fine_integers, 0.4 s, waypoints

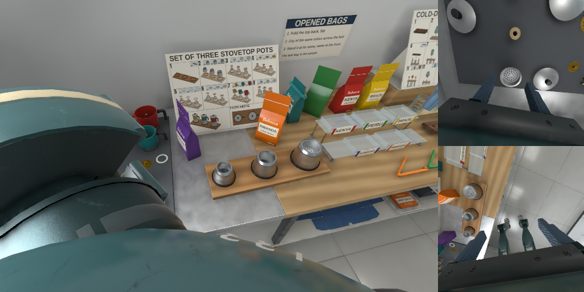R 477 -54 376, 0 0 -100, 0 -100 0, 110. L -37 777 93, 2 1 -100, -65 -76 -2, 61. Base. Head 45 47. Camera 86 57 537, 48 48 -73, 71 -71 0
47746,-5429,37628,-31414,0,0,11000,-3720,77711,9349,-29357,10855,-196,6139,0,0,0,7856,8188

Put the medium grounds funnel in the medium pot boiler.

47753,-5442,37616,-31417,1,6,11000,-3482,77613,6698,-29333,10853,-81,6139,-17,11,0,7848,8185
